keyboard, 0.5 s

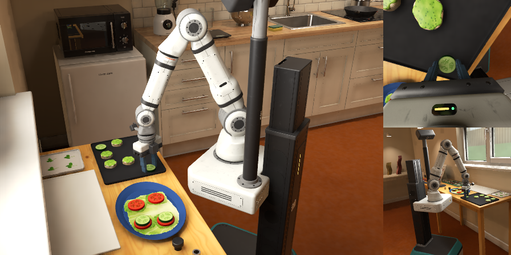R -174 853 1358, 1 100 1, 67 -1 74, 43. Base. Camera 870, 0 45 89, 100 1 0

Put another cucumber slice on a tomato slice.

> r19 x3
